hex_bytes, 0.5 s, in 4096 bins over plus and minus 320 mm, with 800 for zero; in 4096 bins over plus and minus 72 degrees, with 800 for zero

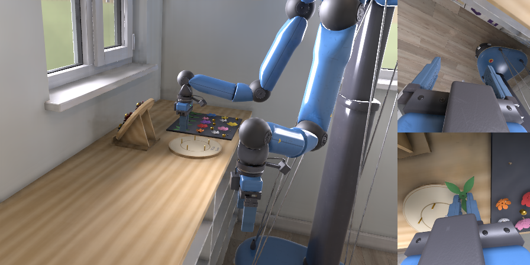R -35 547 1537, 0 100 1, 26 -1 97, 15. L 150 510 795, 0 100 0, 0 0 100, 94. Base. Camera 603, 2 35 94, 100 -6 0

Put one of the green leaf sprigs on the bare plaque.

75E6297FC800800800DD5800800800800800800000800800800
